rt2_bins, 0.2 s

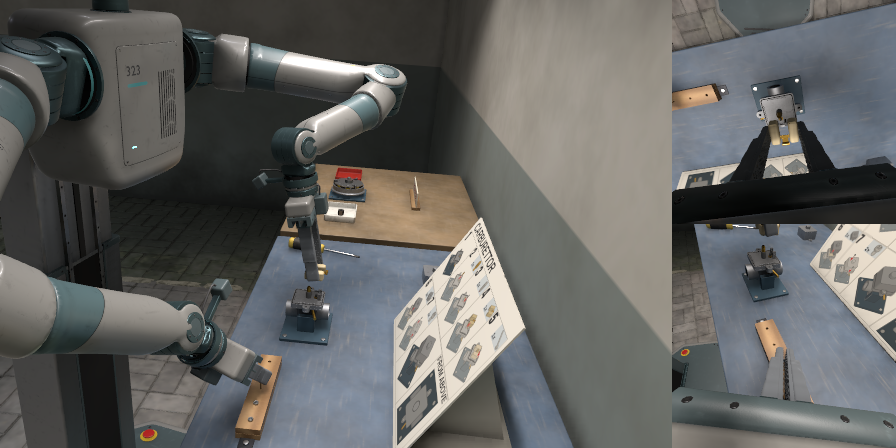R 422 -163 50, 22 68 -70, 95 -31 0, 4. L 430 90 139, 20 4 -98, -17 99 0, 45. Base. Camera 743 -910 660, -25 90 -37, 96 29 6

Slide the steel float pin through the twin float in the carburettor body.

0 128 128 128 128 128 128 255 126 126 118 128 128 129 173 128 128 128
